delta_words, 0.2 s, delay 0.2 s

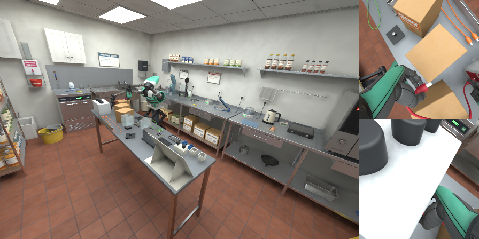R -1063 756 2040, 15 94 -32, -78 31 54, 14, tips 4 29 123, 17 58 124, 5 58 125, -10 43 56, -22 42 51. L -814 582 2080, -56 74 36, -54 -66 52, 16, tips 14 -32 124, 22 -63 125, 6 -63 125, -10 -43 56, -22 -42 51. Base. Camera 1679, 4 38 92, 100 -9 0

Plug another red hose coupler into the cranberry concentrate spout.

R right 5 down 2 tipnear 1 close 1t500499500i500501500m500501500r500499500l500500500 L left 2 down 1 near 3 tipaway 0 close 15t502474490i499515495m500514493r500500500l501501501 B500500501
